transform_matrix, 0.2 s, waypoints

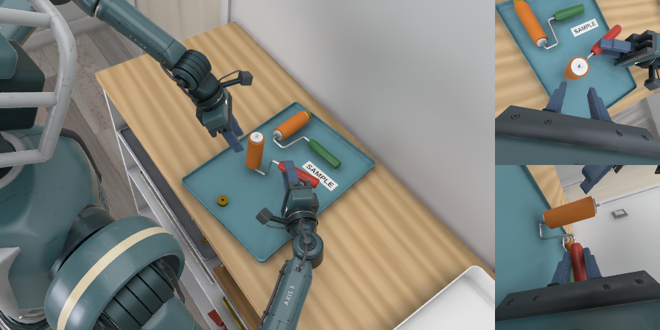R 518 -177 78, 67 74 -6, 7 1 100, 24. L 477 -55 128, 22 -42 -88, -75 -65 12, 40. Base. Camera -28 -450 908, 48 34 -81, 64 -76 6
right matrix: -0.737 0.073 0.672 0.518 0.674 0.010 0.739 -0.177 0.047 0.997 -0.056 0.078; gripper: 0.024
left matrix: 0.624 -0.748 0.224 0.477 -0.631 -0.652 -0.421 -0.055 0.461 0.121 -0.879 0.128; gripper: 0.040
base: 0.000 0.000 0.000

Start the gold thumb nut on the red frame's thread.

right matrix: -0.737 0.073 0.672 0.518 0.674 0.010 0.739 -0.177 0.047 0.997 -0.057 0.078; gripper: 0.001
left matrix: 0.844 -0.509 0.168 0.447 -0.443 -0.839 -0.316 -0.039 0.302 0.192 -0.934 0.106
